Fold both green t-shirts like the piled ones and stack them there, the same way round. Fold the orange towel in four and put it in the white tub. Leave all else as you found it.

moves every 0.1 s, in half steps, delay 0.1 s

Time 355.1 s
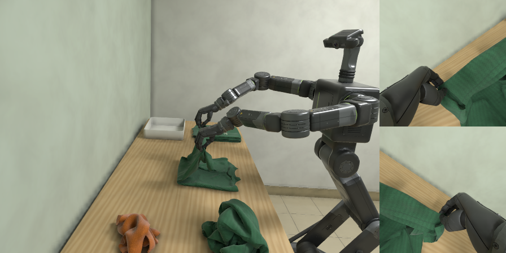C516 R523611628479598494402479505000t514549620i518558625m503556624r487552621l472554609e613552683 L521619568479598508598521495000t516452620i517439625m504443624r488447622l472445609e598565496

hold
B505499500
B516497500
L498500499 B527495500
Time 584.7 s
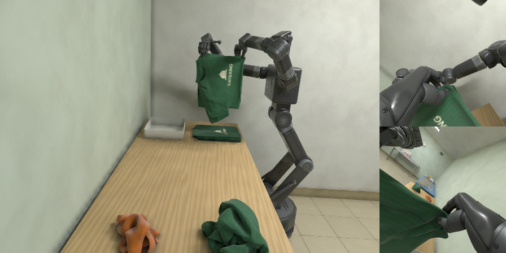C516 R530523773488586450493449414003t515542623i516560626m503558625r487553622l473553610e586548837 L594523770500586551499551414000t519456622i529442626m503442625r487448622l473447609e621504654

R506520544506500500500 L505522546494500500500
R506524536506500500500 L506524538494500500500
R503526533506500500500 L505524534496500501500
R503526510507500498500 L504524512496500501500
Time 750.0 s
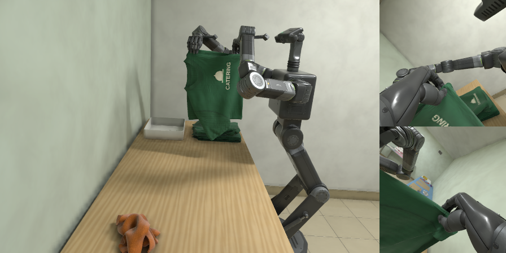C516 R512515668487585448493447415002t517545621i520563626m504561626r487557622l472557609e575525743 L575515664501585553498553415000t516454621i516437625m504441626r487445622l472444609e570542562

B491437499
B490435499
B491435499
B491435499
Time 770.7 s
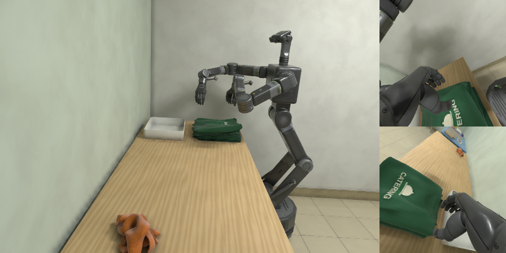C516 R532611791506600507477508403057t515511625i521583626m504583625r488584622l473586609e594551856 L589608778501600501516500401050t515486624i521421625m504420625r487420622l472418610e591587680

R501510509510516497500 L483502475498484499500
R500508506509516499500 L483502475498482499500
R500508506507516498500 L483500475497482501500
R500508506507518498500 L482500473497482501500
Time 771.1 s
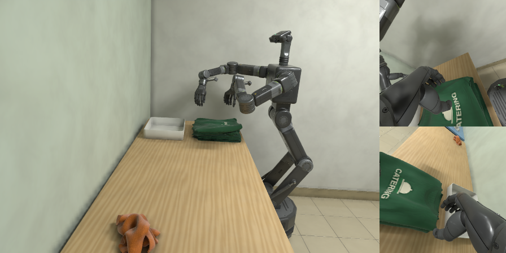C516 R532614792509599513466515407057t515511625i521583626m504583625r488584622l473586609e594549856 L585609773501600499528499404050t515486624i521421625m504420625r487420622l472418610e593587676

R497512509511524500500e498482493 L479502463500478500500
R494514511513530500500e497480490 L472502452500472500500
R492514510512534502500e497480490 L470500447499468502500
R490512509511534504500e499480491 L472500448499466502500
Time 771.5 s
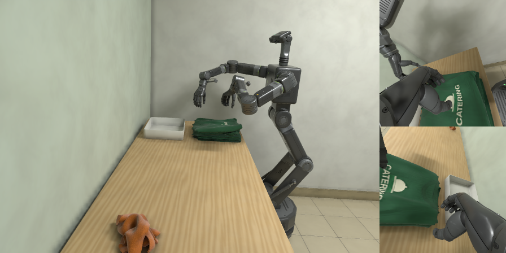C516 R531617795513598518450522416057t515511625i521583626m504583625r488584622l473586609e594546855 L580610765501600499543498410050t515486624i521421625m504420625r487420622l472418610e596587670

R488510511509534505500e498478489 L472500446499466502500
R488510511508536507500e498482489 L472498446499466502500
R487506508505536510500e499482491 L474496446499468504500
R485504505504534512500e498482489 L477496445499468504500
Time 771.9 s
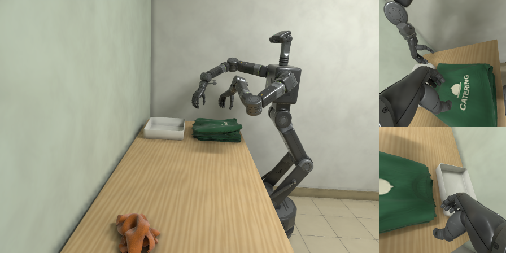C516 R528619797514597521430525433057t515511625i521583626m504583625r488584621l473586609e593542853 L573610754500600499564499423050t515486624i521421625m504420625r487420622l472418610e601586661

R483502507502534511500e498480487 L477494443501468504500
R483502505500534513500 L479494444501468504500
R482498502499532515500 L481492445502468505500
R482496502498532516500e498496493 L481490445502468505500
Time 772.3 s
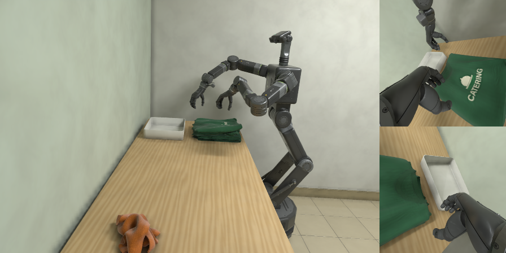C516 R524620798511597519414519453057t515511625i521583626m504583625r488584622l473586609e593538850 L568609742498600499580501440050t515486624i521421625m504420625r487420622l472418610e606584654

R480494502496532518500e501506503 L484490443502470505500
R480492502493530519500 L485488446502470507500
R483490500492524516500 L490490456502476505500
R489492500493518513500 L493490466501482504500
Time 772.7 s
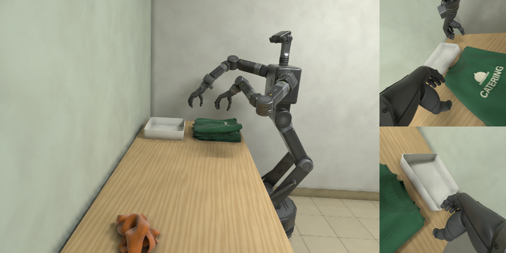C516 R519620798503599515404507473058t515511625i521583626m504583625r488584621l473586609e593538849 L564607730494600500591506460050t515486624i521421625m504420625r487420622l472418610e613582647

R492494499494516511500 L495490471501484504500
R492494499494514511500 L495492473501486504500
R490492499494512511500 L495492473502486505500
R490490499494512511500 L497490473502486505500
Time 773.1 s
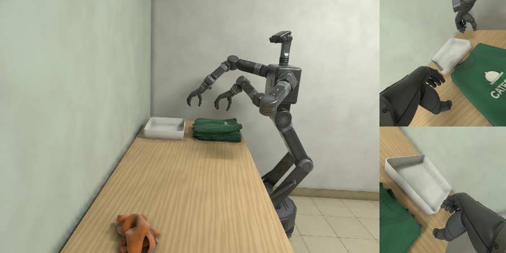C516 R517619797496599511401497485058t515511625i521583626m504583625r488584622l473586609e592539849 L562606723491600501596509472050t515486624i521421625m504420625r487420622l472418610e616581643

R492490499493514513500 L497490473501484504500
R492490497492514512500 L497490473501484504500
R492490499492512512500 L497488473502486505500
R491488497492512512500e499502497 L498488474502486505500
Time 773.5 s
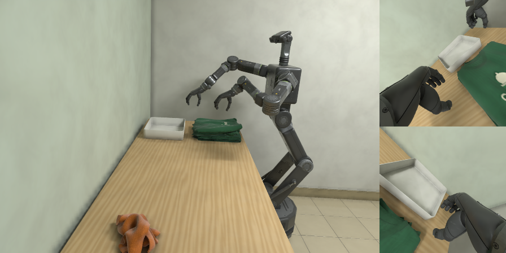C516 R514617797489599507401489495058t515511625i521583626m504583625r488584622l473586609e592540850 L561604717487599501598513483050t515486624i521421625m504420625r487420622l472418610e620579641

R492486497492512512500e499500497 L498490474502486505500e515484486
R492486497492510512500 L498490474501486504500
R496490499495506509500 L500492483501492504500
hold
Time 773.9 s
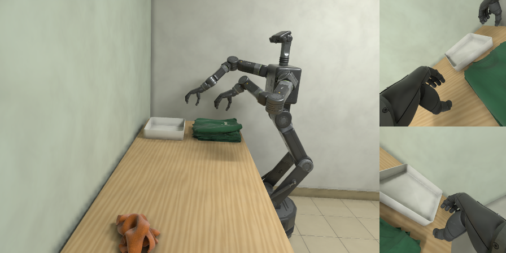C516 R512615796481598502402481503058t515511625i521583626m504583625r488584622l473586609e592540850 L560603711484599501598516492050t515486624i521421625m504420625r487420622l472418610e623576638

hold
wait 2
L503496503
R501500503
R501500504 L502496505
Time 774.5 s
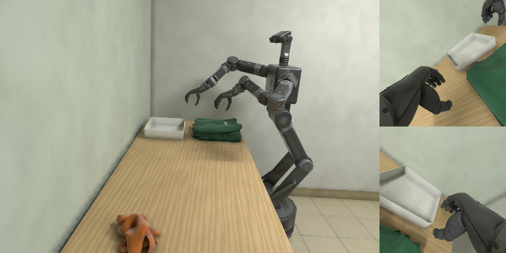C516 R511614795479598501402479505058t515511625i521583626m504583625r488584622l473586609e592541850 L559602710483598501598517494050t515486624i521421625m504420625r487420622l472418610e624576637

hold
R503498503
hold
hold
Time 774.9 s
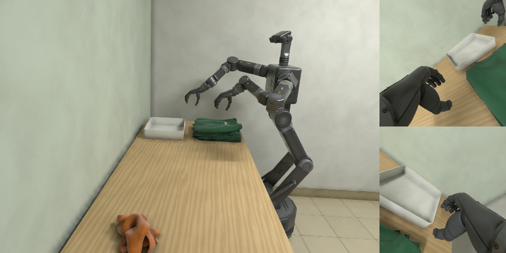C516 R511615796479598501402479505058t515511625i521583626m504583625r488584622l473586609e592541850 L559602710483598501598517494050t515486624i521421625m504420625r487420622l472418610e624576637

hold
B500503500
B500507500
B501510500
B501513500
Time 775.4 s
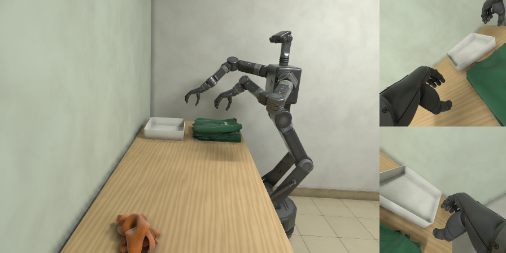C516 R511615795479598501402479505058t515511625i521583626m504583625r488584622l473586609e592541849 L559602710483598501598517494050t515486624i521421625m504420625r487420622l472418610e623576636

B501516500
B501519500
B501522500
B502526500
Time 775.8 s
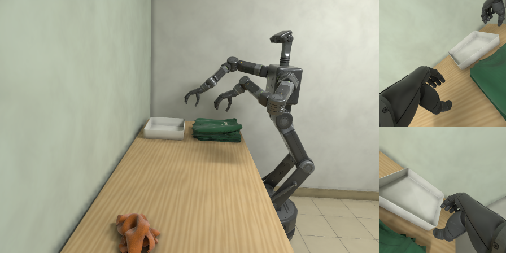C516 R510615788479598501402479505058t515511625i521583626m504583625r488584622l473586609e591541842 L558602703483598501598517494050t515486624i521421625m504420625r487420622l472418610e623576629

B502529500
B502532500
B502534500
B502537500
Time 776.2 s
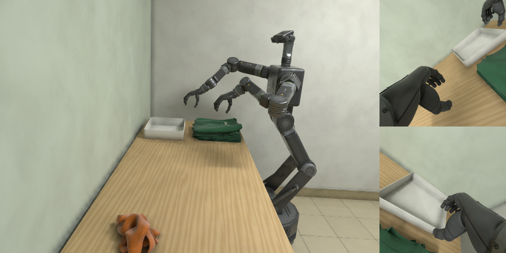C516 R508615775479598501402479505058t515511625i521583626m504583625r488584622l473586609e590541829 L557602690483598501598517494050t515486624i521421625m504420625r487420622l472418610e621576617

B502540500
B503542500
B503544500
B503547500
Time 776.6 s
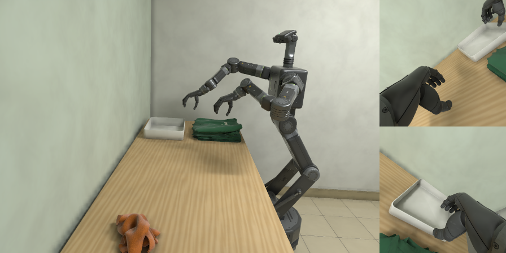C516 R507615758479598501402479505058t515511625i521583626m504583625r488584622l473586609e588541812 L555602673483598501598517494050t515486624i521421625m504420625r487420622l472418610e619576600

B503550500
B503552500
B503554500
B504556500
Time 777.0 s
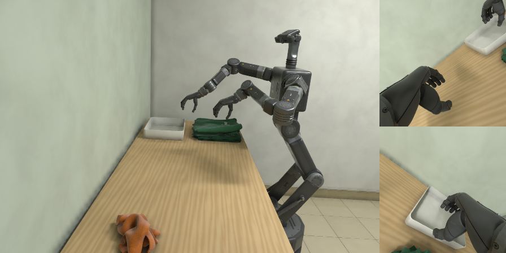C516 R504615737479598501402479505058t515511625i521583626m504583625r488584622l473586609e585541791 L552602651483598501598517494050t515486624i521421625m504420625r487420622l472418610e616576578

B504557500
B503558501
B503561501
L504498501 B504562500
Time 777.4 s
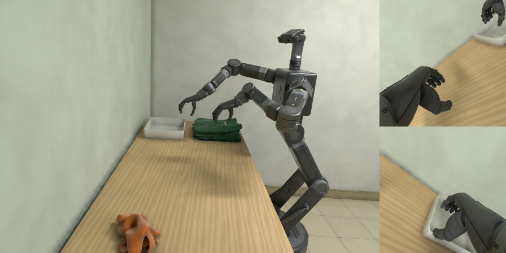C516 R501615711479598501402479505058t515511625i521583626m504583625r488584622l473586609e582541766 L549602626483598501598517494050t515486624i521421625m504420625r487420622l472418610e614576553

B504563500
B504564500
L502498501 B504564500
B504565500
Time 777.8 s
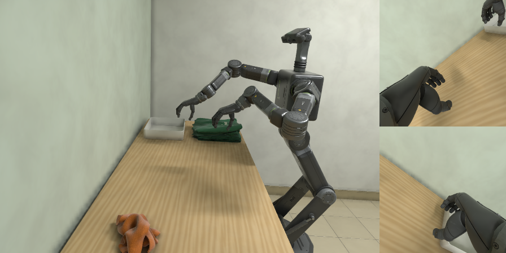C516 R498615684479598501402479505058t515511625i521583626m504583625r488584622l473586609e579541738 L546602598483598501598517494050t515486624i521421625m504420625r487420622l472418610e611576525

B504566500
B504567500
B504566500
B504567500
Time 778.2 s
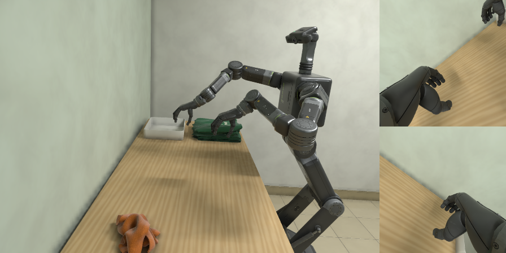C516 R495615659479598501402479505058t515511625i521583626m504583625r488584622l473586609e576541709 L543602573483598501598517494050t515486624i521421625m504420625r487420622l472418610e607576497

B504566500
B504566500
B504565500
B504565500
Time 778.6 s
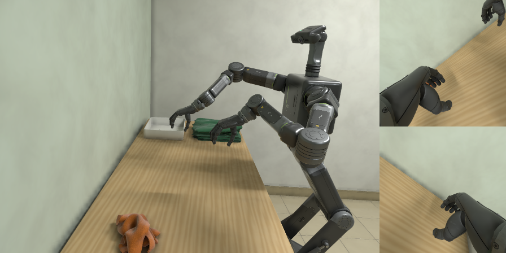C516 R491615625479598501402479505058t515511625i521583626m504583625r488584621l473586609e572541680 L539602540483598501598517494050t515486624i521421625m504420625r487420622l472418610e604576467

B504564500
B504563500
B504562500
B504561500
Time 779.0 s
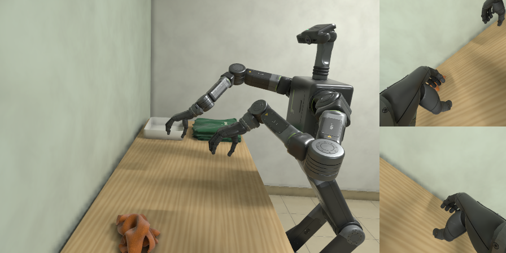C516 R488615597479598501402479505058t515511625i521583626m504583625r488584622l473586609e569541652 L536602512483598501598517494050t515486624i521421625m504420625r487420622l472418610e600576439

B504559500
B504559501
B503556501
B503555500
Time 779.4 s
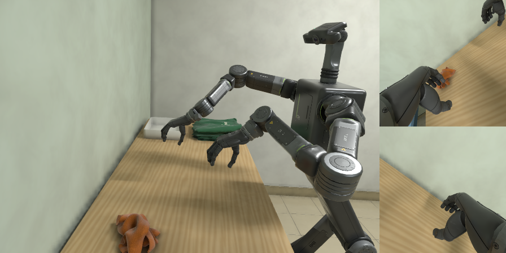C516 R484615571479598501402479505058t515511625i521583626m504583625r488584622l473586609e566541625 L533602485483598501598517494050t515486624i521421625m504420625r487420622l472418610e597576413

B503552499
B503550500
B503548500
B503546500
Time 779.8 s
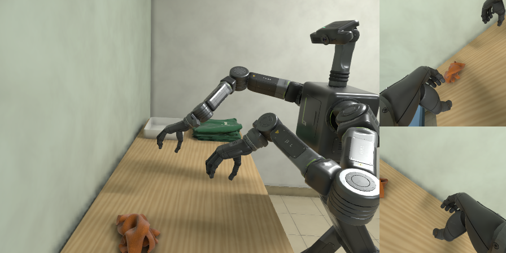C516 R482615547479598501402479505058t515511625i521583626m504583625r488584622l473586609e563541602 L530602462483598501598517494050t515486624i521421625m504420625r487420622l472418610e595576390

B503544500
B503541500
B502538500
B502535500
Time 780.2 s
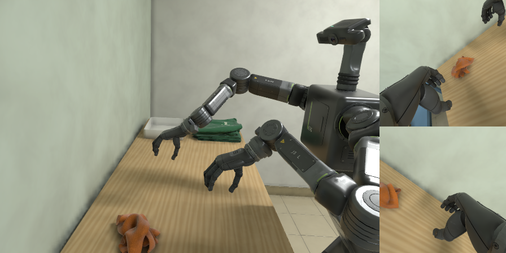C516 R479615528479598501402479505058t515511625i521583626m504583625r488584621l473586609e561541583 L528602443483598501598517494050t515486624i521421625m504420625r487420622l472418610e592576370

B502533500
B502530500
B502527500
B502524500
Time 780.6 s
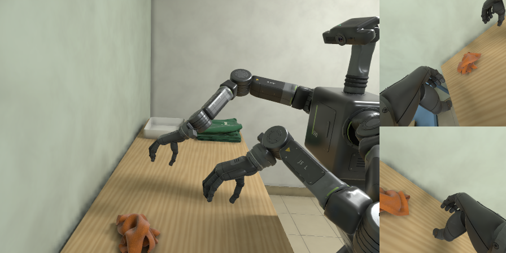C516 R478615514479598501402479505058t515511625i521583626m504583625r488584622l473586609e559541568 L526602428483598501598517494050t515486624i521421625m504420625r487420622l472418610e590576356

B501521500
B501517500
B501514500
B500511500
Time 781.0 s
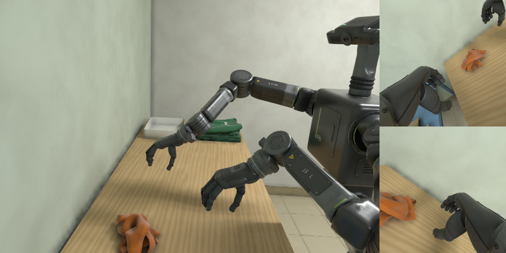C516 R476615504479598501402479505058t515511625i521583626m504583625r488584622l473586609e558541559 L525602419483598501598517494050t515486624i521421625m504420625r487420622l472418610e589576346

B500508500
B500504500
hold
hold
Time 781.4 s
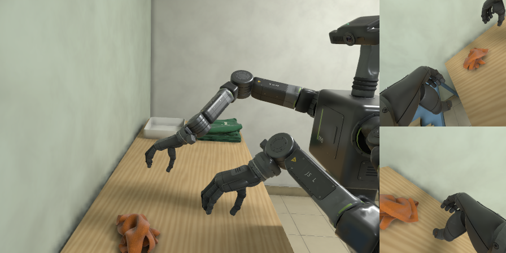C516 R476615500479598501402479505058t515511625i521583626m504583625r488584621l473586609e558541555 L525602415483598501598517494050t515486624i521421625m504420625r487420622l472418610e589576343

R487530493
R474560484501500498500m500499500r500499500
R467578478
R466574477499500497500i500499500l500499500e482556449
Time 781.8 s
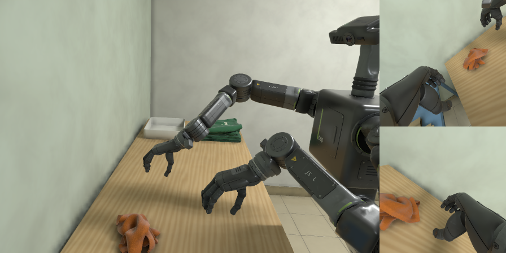C516 R474621499480598501402480505058t515511625i521583626m504583625r488584622l473586609e555546551 L525602416483598501598517494050t515486624i521421625m504420625r487420622l472418610e589576343

R467574480t500501500e486560449
R468572482i500500499e490576450
R470574483499500497500i500499500
R470574483
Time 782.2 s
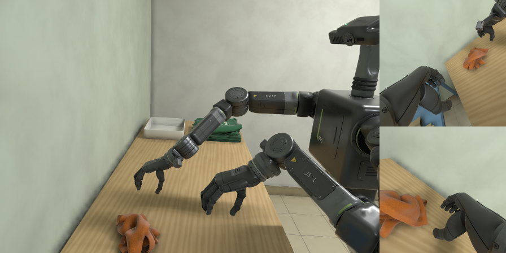C516 R466637494482598501402482505057t515511625i521582625m504583625r488583622l473585609e552559541 L525602415483598501598517494050t515486624i521421625m504420625r487420622l472418610e589576343

R479566486
R491558490
R495550496i500501500
R498548495
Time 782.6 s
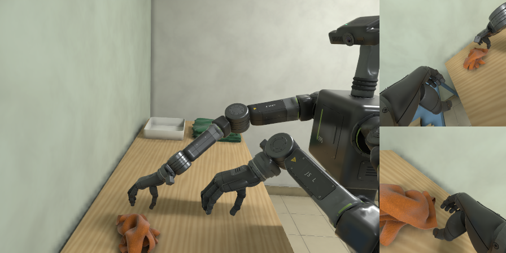C516 R461652491483599501402483505056t515511625i521582626m504583625r488583622l473585609e553573530 L525602415483598501598517494050t515486624i521421625m504420625r487420622l472418610e589576343

R501538498
R502528501
R501520503
R502518501
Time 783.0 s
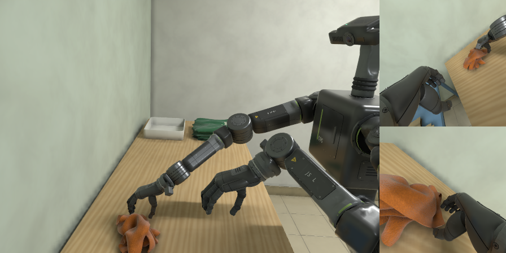C516 R461660490483599501402483505056t515511625i521583625m504583625r488583622l473585609e555581523 L525602415483598501598517494050t515486624i521421625m504420625r487420622l472418610e589576343

R501510503
R503506503
hold
hold
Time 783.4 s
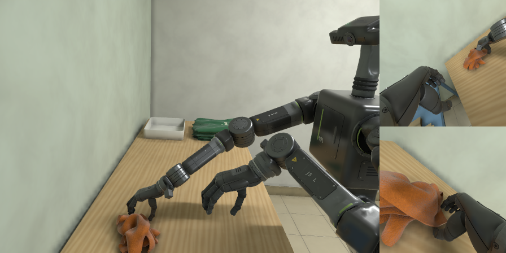C516 R461662490483599500402483505057t515511624i521583625m504583625r488583622l473585609e556583520 L525602415483598501598518494050t515486624i521421625m504420625r487420622l472418610e589576343

Rt500503500i500497500m500497500r500498500l500498500
Rt500506500m500499500r500494500l500494500
Rt501514499i500493500m500497500
Rt502523497i500490499m500495499r500495500l500496500
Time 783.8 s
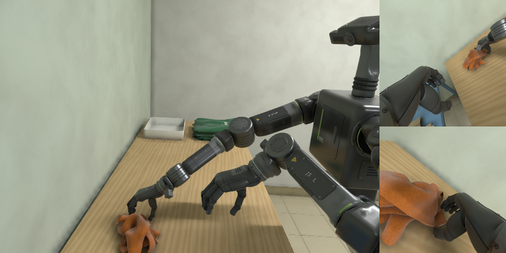C516 R461662490483599500402483505054t515512624i521580625m504581625r488580622l473581609e556583520 L525602415483598501598517494050t515486624i521421625m504420625r487420622l472418610e589576343

Ri500490499m500494499r500496500l500497500
Ri500492499m500492499r500494500l500494500
R502498501t500502500m500494500r500492500l500492500
Rt499497501m500495500r500492500l500492500
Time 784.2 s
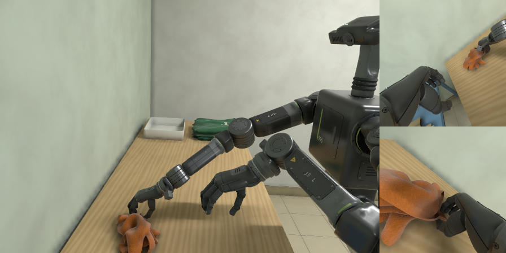C516 R460664490483599501402483505023t517533622i521570625m504574624r488573622l473575609e556584520 L525602415483598501598517494050t515486624i521421625m504420625r487420622l472418610e589576343

Rt499495501
Rt499496501r500496500l500496500
Rt499496501e504508499
Rt499495502i500502501m500501501r500501500l500501500
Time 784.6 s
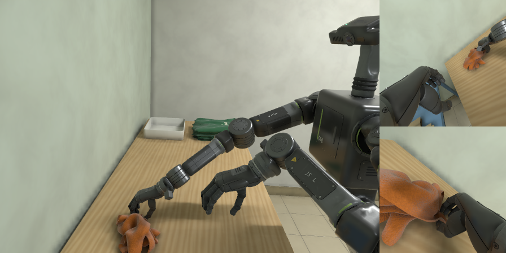C516 R461663490483598501402483505025t516530623i521568624m504570624r488566622l473568609e556584520 L525602415483598501598517494050t515486624i521421625m504420625r487420622l472418610e589576343

Rt500492501i500505501m500503501r500507500l500507500
Rt500490501i500506501m500505501r500510500l500510500
Rt499489501i500505500
Rt499490501
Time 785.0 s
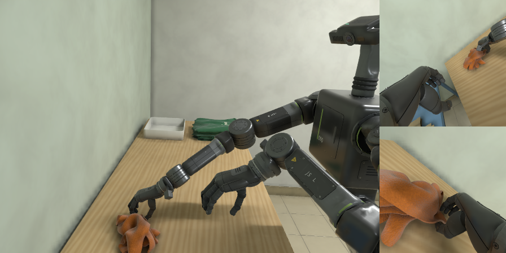C516 R460663490483598501402483505034t516525624i521573626m504574625r488573622l473575610e557584520 L525602415483598501598517494050t515486624i521421625m504420625r487420622l472418610e589576343

R504502501t499490501
Rt499490501
hold
Rt499491501
Rt500499500i500499500m500499500r500496500l500496500
Rt500507499i500496499m500497499r500494500l500494500
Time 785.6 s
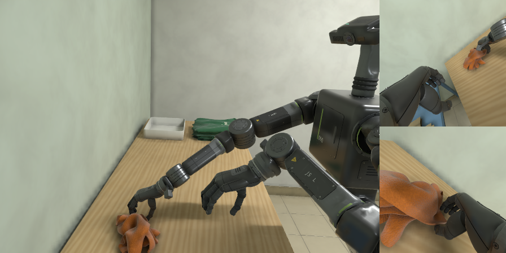C516 R460663490483598500402483505041t515519624i521575625m504575625r488576622l473578609e556584520 L525602415483598501598517494050t515486624i521421625m504420625r487420622l472418610e589576343

Rt501514498i500493499m500496499e503512499
Rt501517497i500492499m500496499
Rm500496500r500498500l500498500
Rt500504500r500496500l500496500
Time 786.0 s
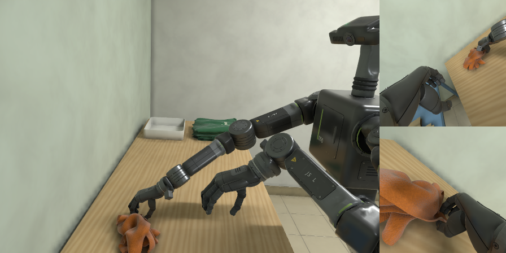C516 R461664490483599501402483505021t516533622i521568624m504571625r488570622l473572609e557585520 L525602415483598501598517494050t515486624i521421625m504420625r487420622l472418610e589576343

Rt500498501m500497500r500495500l500495500
Rt500495502i500500501
Ri500501501m500499500
Rt499494501i500502500m500501500r500502500l500502500
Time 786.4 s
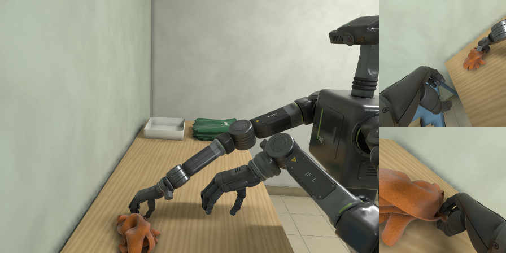C516 R461664490483598501402483505019t516533623i521567625m504568625r488565622l472567609e557585520 L525602415483598501598517494050t515486624i521421625m504420625r487420622l472418610e589576343

Rt499491501i500503500m500503500r500505500l500505500
Rt499491502m500503501r500506500l500506500
R504500501t499491502i500502501
Rt500491502
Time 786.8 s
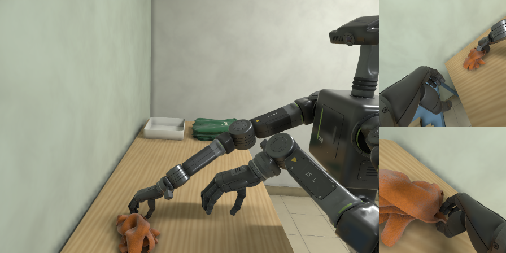C516 R460663490483598501402483505027t515528624i521570625m504570625r488570622l472572609e557585520 L525602415483598501598517494050t515486624i521421625m504420625r487420622l472418610e589576343

Rt500498501r500497500l500497500
R504504501t500504499i500498499m500498499r500494500l500494500
Rt501512497i500494498m500496498e506514496
Rt502520494i500490497m500494498
Rt502521493i500489498m500494499
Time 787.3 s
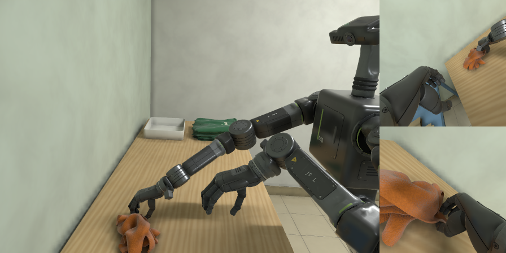C516 R461663490483599500402483505023t515531623i521568625m504569625r488566622l472568610e557586520 L525602415483598501598517494050t515486624i521421625m504420625r487420622l472418610e589576343

Rt501514495r500499500
Rt500505499m500497500r500498500l500498500
Rt500499501i500498500r500497500l500497500
Rr500496500l500496500
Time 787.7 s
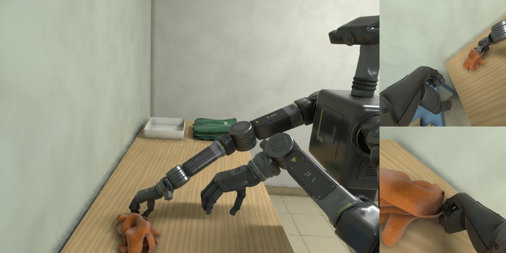C516 R460664490483598501402483505001t517546619i521561624m504563624r488564622l472567609e558587520 L525602415483598501598517494050t515486624i521421625m504420625r487420622l472418610e589576343

Rt499497502
R503500503t500503499i499495499m500498500l500498500
Rt501507497i499493498m500497499r500499500
Rt502517492i499488496m500494499r500499500l500498500
